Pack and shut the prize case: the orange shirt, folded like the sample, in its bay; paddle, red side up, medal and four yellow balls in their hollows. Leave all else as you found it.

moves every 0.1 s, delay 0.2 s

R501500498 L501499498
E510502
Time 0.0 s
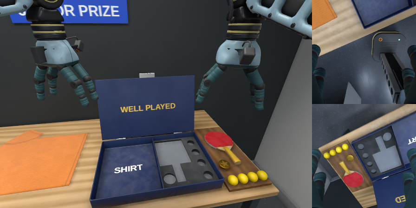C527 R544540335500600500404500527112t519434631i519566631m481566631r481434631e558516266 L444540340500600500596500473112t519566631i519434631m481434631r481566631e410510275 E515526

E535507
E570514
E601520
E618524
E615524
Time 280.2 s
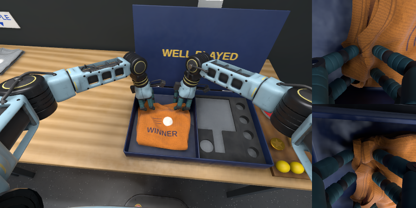C555 R527642348481598491501491400025t518479631i519519630m481520630r481480630e580570292 L492641348519598491501491400017t519518630i519485630m481485630r481518630e425572304 E506554

R500500502503500500500 L500500502
L500500501
L500500500
hold
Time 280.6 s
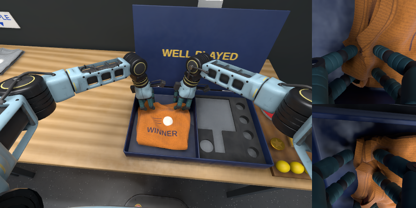C555 R527642349481598494501494400026t518479631i519520631m481520631r481479631e580570291 L493641349519598494501494400019t519519631i519484631m481485630r481519631e424572304 E506554

hold
R500495499 L500496499501500500500
R500490499 L500491499
R500483499501500500500 L500484499
R500478498 L500478499501500500500e496489502
R500474498 L500473498e496486503
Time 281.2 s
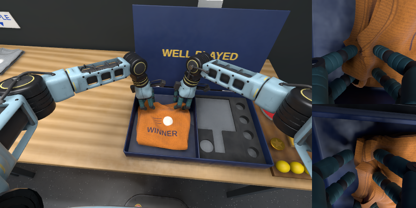C555 R527641350481598495501495400025t518479631i519520631m481520631r481479631e581570291 L493641349519598495501495400019t519519631i519484631m481485630r481519631e424572304 E506554

R501472498501501500500t500491500i500510500m500511500r500490500 L499471498502501501500m500499501
R503471497501501499500 L497471498502501502500t500510500i500487500m500486501r500511500
R505471496502502497500i500509500 L495471498501502503500t500511500i500486500m500485500
R509472495 L491472498501502503500t500509500i500488500m500488500
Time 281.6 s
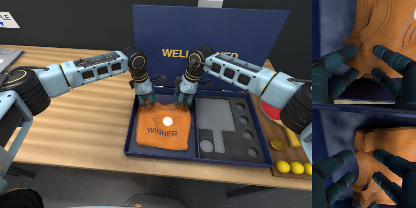C555 R527632349481598496500496400034t518474631i519524631m481525631r481475631e584566291 L492632349518598497500497400020t519520631i519483631m481484631r481519631e421567304 E506554

R512473493501502496500m500501500 L488473497501503503500m500494500
R516474492500502497500 L483474496501502503500r500502500
R519474490500502496500 L480474495501502503500
R522475489501502497500 L477475495501502504500
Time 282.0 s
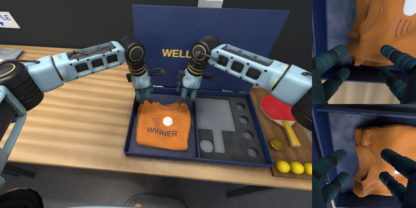C555 R529624348484599498498498400044t518470631i519530631m481531631r481469631e587562291 L490624349516599498498498400043t519530631i519470631m481471631r481529631e420564304 E506554

R525476488501502497500 L474476495501503504500
R526479488501502497500 L473479495
R525481488500502497500 L473481495500502503500
R521485490500502497500 L477485495500501503500
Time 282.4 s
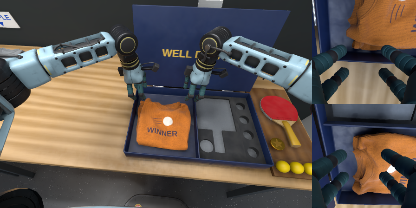C555 R536616345488599500496499400045t518470631i519531631m481531631r481469631e593558288 L483616348512599499496499400044t519530631i519470631m481470631r481530631e414560303 E506554

R517489492 L482489496
R511494495 L489494497500501502500
hold
hold
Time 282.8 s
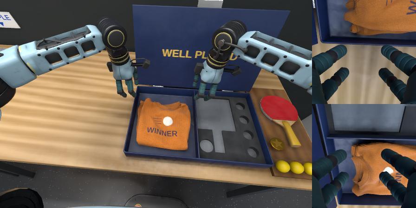C555 R543611342490600501494500400045t518470631i519531631m481531631r481469631e599556285 L475611346509600499494500400044t519530631i519469631m481470631r481530631e409558301 E506554

hold
hold
R496500498t500505500i500495500m500495500r500504500 L504500498t500495500i500505500m500505500r500496500
R492502498501500500500 L508501498501500500500
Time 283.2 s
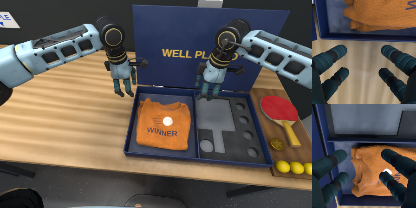C555 R544610342491600500494500400045t518470631i519531631m481531631r481469631e600555284 L474610346508600499493500400044t519530631i519469631m481470631r481530631e408558300 E506554

R486504497502500500500i500495500r500504500 L515503497502500500500t500495500m500505500r500496500e509499505
R481506497503501500500t500504500i500495500m500495500r500504500 L520505496t500495500i500505500m500505500r500496500e510499505
R476508496503501500500t500504500i500495500r500504500 L525507495503501499500t500495500i500505500m500505500r500496500
R474511495503501500500t500504500i500495500m500496500r500504500 L528510494503501499500t500495500m500505500r500496500
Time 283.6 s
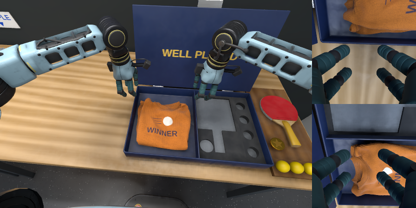C555 R542611342491600501493501400035t518474631i519526631m481526631r481473631e599556284 L477611346508600500494501400035t519525631i519474631m481475631r481526631e409558301 E506554

R474513495504501500500t500504500i500495500m500496500r500504500 L528513494504502499500t500495500i500504500m500505500r500496500
R475515495504501500500t500504500i500495500m500496500r500504500 L527514494504501500500t500495500i500504500m500505500r500496500
R479516496504501500500t500504500i500495500m500496500r500504500 L523515494504501500500t500495500i500504500m500505500r500496500
R482517496504501500500t500504500i500495500m500496500r500504500 L520517494504501499500t500495500i500504500m500505500r500496500
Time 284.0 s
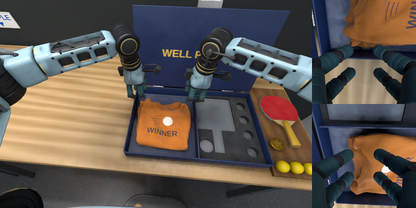C555 R534615341491600505492504400024t518480631i519520631m481521631r481478631e596557287 L485615345509600503492504400023t519518631i519479631m481480631r481522631e414559303 E506554

R487518496504502500500t500504500i500495500m500496500r500504500 L514518495504502499500t500495500i500504500m500505500r500496500
R491519496504501500500t500504500i500495500m500496500r500504500 L510519496504502499500t500495500i500504500m500505500r500496500
R495521496t500504500i500495500m500496500r500504500 L505520496t500497500i500504500m500504500r500496500
R498523496t500504500m500496500r500504500 L502522497i500504500m500503500r500496500
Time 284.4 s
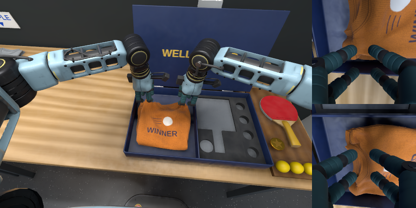C555 R528622340492599510490509401012t518485631i519514631m481516631r481483631e593560288 L492621343509599508490509401011t519511631i519484631m481487631r481517631e418562304 E506554

R500525496t500504500m500496500r500504500 L500525496i500504500r500496500
R500526497m500496500r500504500 L500527497r500496500
R500527497t501500500i500499500m500499500r500500501 L500528497t500498499i500502499m500504499r500498499
R500526498t500504499i500493498m500494498r500506498e495508501 L500528498t499500500i500501500m500501500r500498500e504509499
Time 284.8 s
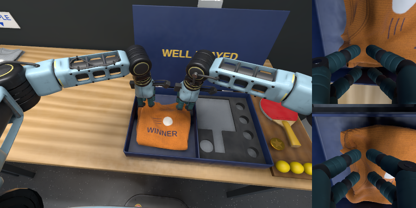C555 R527628339492599511491510401004t518489631i519510631m481512631r481487631e593563288 L492628343509599509490510401006t519510631i519488631m481490631r481513631e419564304 E506554

R500524499t500500501i500500501m500499500r500502500 L500526498t500501500
R500521499t500503499i500495498m500495498r500506498 L499522498r500499501
R500516499t500498501i500503501m500501501r500500501 L499517499m500499500
R500512499t500499500 L500512499
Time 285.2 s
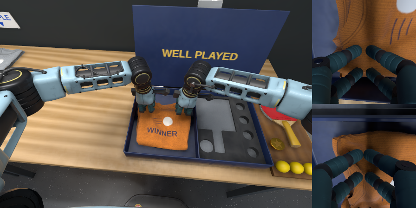C555 R527638339492599511491510401000t518491631i519507631m481508630r481491630e591567288 L492638342509599509490510401005t519510631i519489631m481491631r481510631e420569303 E506554

L500507499
Rm500502501
Ri500501500
Ri500501500
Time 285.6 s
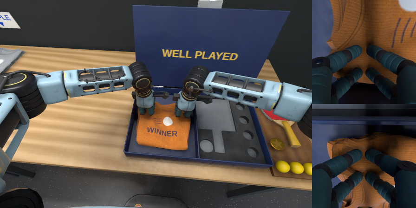C555 R527641339492599511491510401003t519490631i519509631m481509631r481490631e591568288 L492641342510599509490510401005t519511631i519489631m481490631r481510631e420570303 E506554

hold
Ri500501500m500502501
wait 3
Rt500488500i500514500m500514500r500488500 L500499500t500512500i500488500m500487500r500513500
R500500500499500500500t500476500i500529499m500530499r500476500 L500499501t500524500i500476500m500475500r500524500
R501500502t500469500i500542497m500542496r500469500 L500499502499500500500t500530500i500470500m500467500r500533499
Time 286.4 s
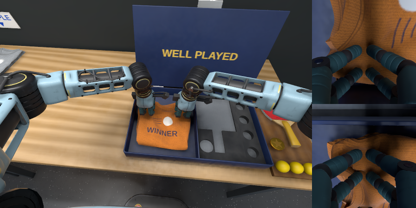C555 R527641339492599511491510401004t519490631i519510631m481511631r481490631e591568288 L492641342510599509490510401006t519511631i519489631m481490631r481510631e420570303 E506554

R501500503498500500500t500478500i500538495m500538494 L500500503498500500500i500475500m500469498r500531498
R500500503498500500500i500529494m500528493 L500500503i500483499m500476497r500525497
R500500503498500500500m500514496 L501500503498500500500i500493500m500492499r500517497
R500500503498500500500i500507498m500494503 L501500503498500500500i500499500m500502501
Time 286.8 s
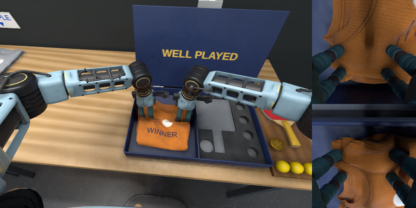C555 R528641340492599509490509401075t519459631i519550629m481551628r481461632e590568288 L492641343510599508490509401065t519541631i519460631m481457631r481542631e421570304 E506554

R500500503498500500500i500500501m500486505 L501500503498500500500m500506501r500504499
R501499504498500500500i500495503m500486505 L500500503498500501500t500499500i500502500m500504501r500498501
R501499504498500500500i500488504m500491502 L500500503498500501500t500495500i500507500m500508501r500487503
R500499504498500500500i500486504m500495501 L500500504498500501500t500491499i500513499m500513500r500480502
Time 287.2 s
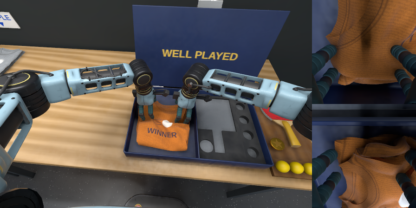C555 R528641341492599507491506401086t519457631i519559626m481550630r481457631e588568289 L493641344510599505490506401070t519543631i519456631m481455631r481554628e423570304 E506554

R500500504498500500500i500488503m500496501 L501500504498500500500t500491499i500512499r500481501
R500500504498501500500 L500500504498500500500t500493499m500508499
R501500504498500500500m500498500 L500500504498500500500t500494500i500505500m500505500r500492500
R501500504498500501500i500497500 L500499504498500500500r500496500
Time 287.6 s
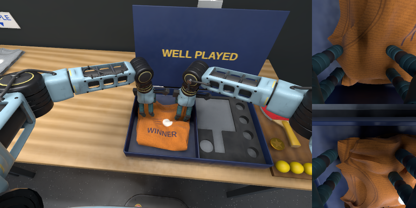C555 R528641342492600504490503401073t519457631i519546631m481543631r481457631e587568289 L493641346509600503490504401050t519534630i519468630m481466631r481536631e425570304 E506554

R500500504498500501500 L501499504498500500500
R500500504498500500500 L501499504498500500500t500498500m500502500r500498500
R500500503498500500500 L500500503498500500500
R501500503498500500500m500500499 L500500504498500500500r500499500
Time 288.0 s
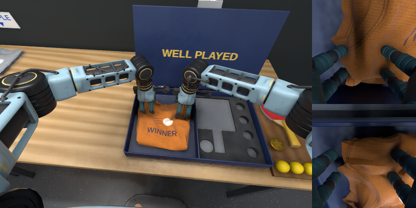C555 R528642344491600501490501400070t519457631i519543631m481542631r481457631e585569290 L493641347509600500490501401042t519529630i519471630m481470631r481532631e426570305 E506554

R501500503498500500500m500501500 L500500503498500500500
R501500504 L501500504498500500500
R500500504498500500500 L501500503498500500500
R500500504 L500500504498500500500m500499500
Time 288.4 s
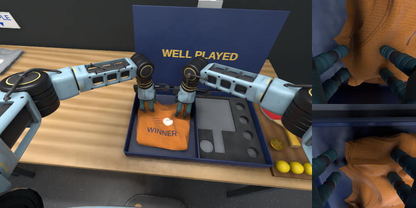C555 R528642345491600499490498400070t519457631i519543631m481543631r481457631e583569291 L493641349509600497490498401041t519528630i519471630m481470631r481531631e428571305 E506554

R500500503498500500500m500499500 L500500503498500501500
R500500503 L500500503498500501500
R501499502499500500500
hold
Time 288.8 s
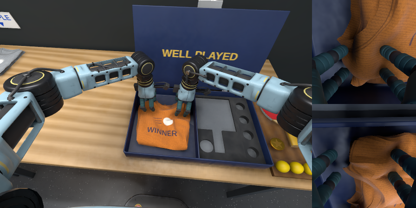C555 R528642346491600497490496401070t519457631i519543631m481543631r481457631e581569291 L493642350508600495490496401041t519528630i519471630m481470631r481531631e430571305 E506554

L500499500
hold
hold
R500496499 L500495499
R500491499 L500489499
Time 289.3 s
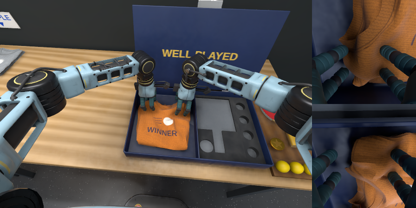C555 R528642347491599496490495401070t519457631i519543631m481543631r481457631e580569292 L493642351508600494490495401041t519528630i519471630m481470631r481531631e431571306 E506554

R500483499 L500481499
R500476499501500500500 L499474499501500500500
R500472499 L499470499t500507501i500494501m500495500r500504500
R500469498501500500500 L499468498502500500500t500515501i500486501m500487500r500512500
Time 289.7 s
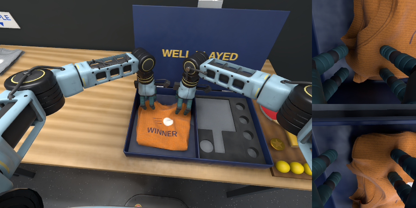C555 R528638347491599496490495401069t519457631i519543631m481543631r481457631e582567292 L493637351508600494490495401041t519528630i519471630m481470631r481531631e430569306 E506554

R501469497501500499500 L497468498e492483502
R504469496501500499500 L493468497e491484502
R508470495501500499500 L488470496501500501500
R511471493501500499500 L484471495
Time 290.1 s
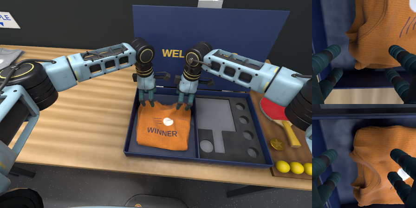C555 R529628347491600498490497401069t519457631i519543631m481543631r481457631e584563292 L492627350508600496490497401067t519542631i519459632m481458631r481541631e427564306 E506554

R514472490 L479472494501500501500
R517473488501500499500 L474473493
R521473486501500498500 L470474492501500501500
R524475485 L467476491501500502500
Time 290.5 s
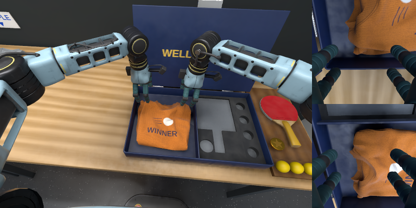C555 R532620345492600499490498401069t519457631i519543631m481543631r481457631e588560290 L487619349507600498490498401069t519543631i519458631m481457631r481542631e422561306 E506554

R525477485 L465479490
R524480485500500499500 L465482491
R521484487 L470486492500500501500
R516488490500500499500 L477490494
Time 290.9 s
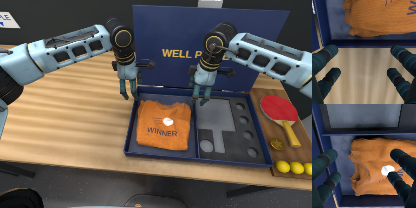C555 R539612341494600500490500401069t519457631i519543631m481543631r481457631e596556287 L477611347506600499490500400069t519543631i519458631m481457631r481543631e413558303 E506554

R510493493 L486494495
L493497497
R502499498
hold
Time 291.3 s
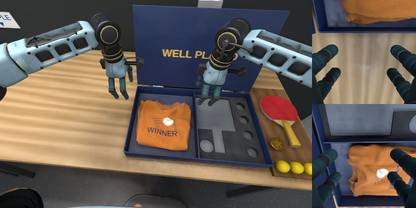C555 R545608338495600501490500401069t519457631i519543631m481543631r481457631e602554283 L470608345506600499490500400069t519543631i519458631m481457631r481543631e406556299 E506554

hold
hold
E491499
E467495
E434490
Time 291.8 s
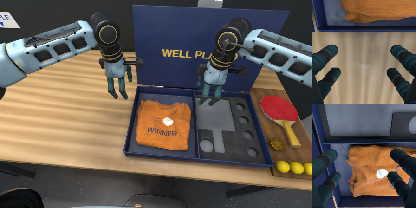C554 R544608338495600500490500400069t519457631i519543631m481543631r481457631e601554283 L469608345505600499491500400069t519543631i519458631m481457631r481543631e405556298 E505554

E403485
E386482
E388483
E411486
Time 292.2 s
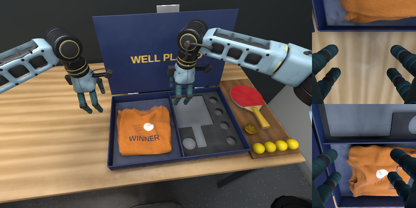C552 R507609346495600498523500403069t519457631i519543631m481543631r481457631e579555313 L434609328505600501523499403069t519543631i519458631m481457631r481543631e388557263 E486551

E445492
hold
hold
hold
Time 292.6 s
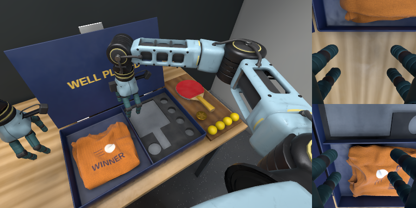C549 R472610342496600497551500414069t519457631i519543631m481543631r481457631e550556332 L407610303505600502552499414069t519543631i519458631m481457631r481543631e384558228 E469549

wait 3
R503499499500502500500 L500499497500501500500
R506499499500504500500 L499499495500502501500
R510498499500508500500 L498498491500503501500
R513498498500511500500 L497497488500504501500
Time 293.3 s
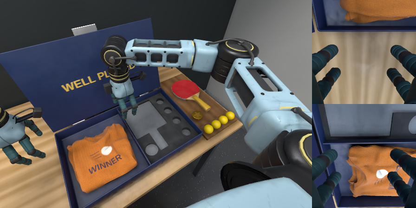C549 R471610342496600497552500414069t519457631i519543631m481543631r481457631e550556332 L406610302505600502552499415069t519543631i519458631m481457631r481543631e384558226 E468549

R517498498500515499500 L496497485500506500500
R520498497500518499500 L495497482500507500500e495496485
R523497497500521499500 L494497480500508501500
R524497497500522499500 L494496479500508501500
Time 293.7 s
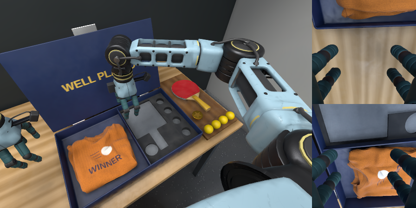C549 R475610342496600498540500408069t519457631i519543631m481543631r481457631e554556332 L405609298504600502548500412069t519543631i519458631m481457631r481543631e382558222 E468549

R525497498499522499500 L494495478499508501500
R525497498499522499500 L494495478499509501500
R525497498499523499500 L494496478499509501500
R525496497500523499500 L494496478499509501500
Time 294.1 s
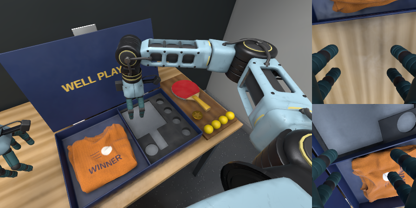C549 R482609341496600499520500402069t519457631i519543631m481543631r481457631e560556332 L403609293503600502541501409069t519543631i519458631m481457631r481543631e381557217 E468549

R526496497500523499500 L494496478499508500500
R526496497500522499500 L494496478500508500500
R525497497499522499500 L493496478500508501500
R525497498499522498500 L493496478500509501500
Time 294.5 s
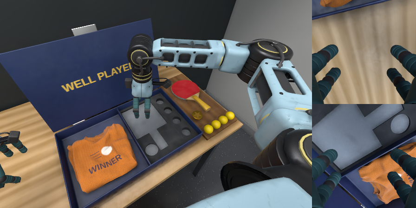C549 R490608341496600500494499400069t519457631i519543631m481543631r481457631e568555330 L401607286502600501531500405069t519543631i519458631m481457631r481543631e380556211 E468549

R525497498499523498500 L493496478499509501500
R525497498500523498500 L494496478499509501500
R525497497500523499500 L494496477499509501500
R525497497500522499500 L494496477499509501500
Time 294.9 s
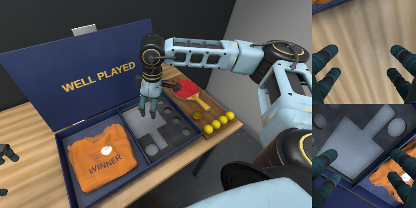C549 R499607340498600500466499406069t519457631i519543631m481543631r481457631e576555327 L398606278502600501521501402069t519543631i519458631m481457631r481543631e379556202 E468549

R525497497500522499500 L494496478499508501500
R524497498499521499500 L494496479499508501500
R521497498499519499500 L495497482499507500500
R518498499499516499500 L496497484500506500500
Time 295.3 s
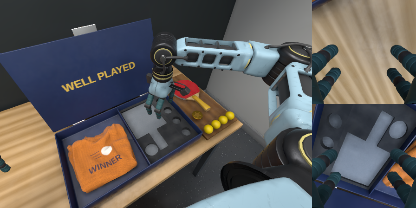C549 R507606339499600500444500417069t519457631i519543631m481543631r481457631e583554323 L396605271501600500511500401069t519543631i519458631m481457631r481543631e379555196 E468549

R514498498500512499500 L497498488500505500500
R510499498500509499500 L498498491
R507499499500506500500 L498499494
R504499499500503500500
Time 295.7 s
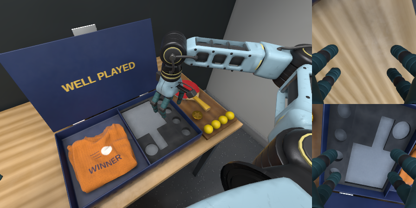C549 R512606339500600500430500428069t519457631i519543631m481543631r481457631e587554321 L395604266500600500504500400069t519543631i519458631m481457631r481543631e380555191 E468549

L500499498500501500500
hold
hold
hold
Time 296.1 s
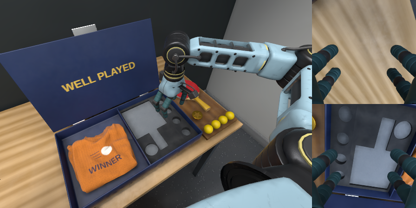C549 R513606339500600500428500431069t519457631i519543631m481543631r481457631e588554320 L394604265500600500503500400069t519543631i519458631m481457631r481543631e380554190 E468549

R505500502t500505500i500495500m500495500r500505500
R510500506500501500500
R518501512500503500500t500505500i500495500m500495500
R525502517500504500500t500501500i500499500m500499500r500501500
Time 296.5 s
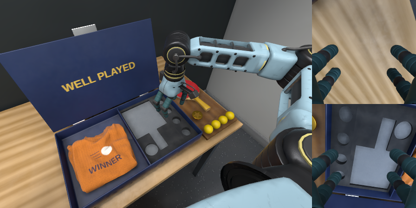C549 R514606340500600500428500431063t519461631i519540631m481540631r481460631e588554320 L394604265500600500503500400069t519543631i519458631m481457631r481543631e380554190 E468549

R531504521500505500500t500508499i500487499m500487499r500512499
R535505523500505500500t500502500i500497500m500497500r500503500
R537507523500505500500t500509499i500487499m500487499r500513499
R537508523501505499500t500498500i500503500m500503500r500497500
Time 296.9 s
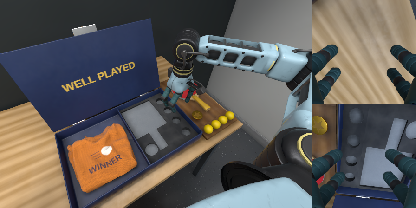C549 R523607346499600500424499435049t519466631i519532631m481532631r481467631e593554316 L394604265500600500503500400069t519543631i519458631m481457631r481543631e380554190 E468549

R536510523501505499500
R535511522501505499500
R535512521500505500500
R534513521500505500500
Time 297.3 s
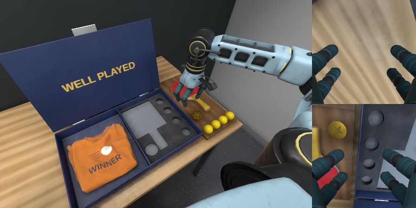C549 R534610354500600500421500439052t519465631i519534631m481534631r481466631e598554311 L394604265500600500503500400069t519543631i519458631m481457631r481543631e380554190 E468549

R533517520501505500500
R532520519501505499500
R530522517501505499500 L500500499
R527522515
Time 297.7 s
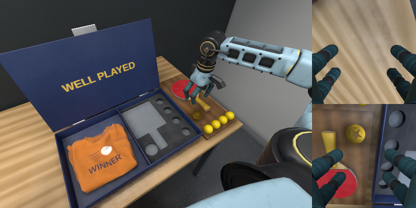C549 R545615361500600500418499443054t519465631i519535631m481535631r481465631e601554308 L394604265500600500503500400069t519543631i519458631m481457631r481543631e380554190 E468549

R522519512501503500500
R516515508
R510509504501502500500
hold
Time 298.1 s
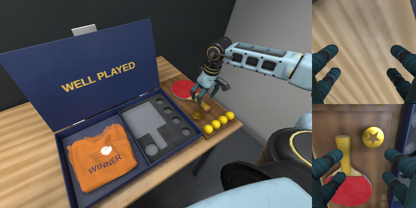C549 R553622365500600500415500447054t519465631i519535631m481535631r481465631e601555307 L394604265500600500503500400069t519543631i519458631m481457631r481543631e380554190 E468549

R502501500
hold
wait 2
R501501502t500505500i500495500m500495500r500505500
R502502505
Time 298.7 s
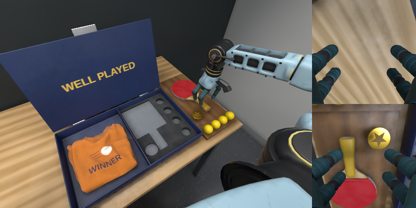C549 R554623366500600500415500448054t519465631i519535631m481535631r481465631e602555307 L394604265500600500503500400069t519543631i519458631m481457631r481543631e380554190 E468549

R503505509t500505500r500505500
R505507512t500507499i500490498m500489498r500511498
R506510515500500500500t500501500i500499500m500499500r500501500
R507512516
